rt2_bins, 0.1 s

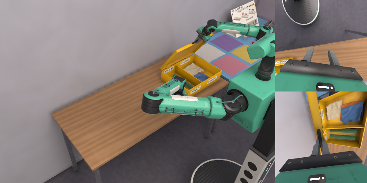R 747 -275 403, 52 1 -85, -85 -1 -52, 10. L 424 251 255, 0 -1 -100, 35 94 0, 51. Base. Camera -412 1202 1519, 59 -45 -67, -61 -79 -1

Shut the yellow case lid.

0 121 128 123 128 123 129 235 128 128 128 128 128 128 137 128 128 128
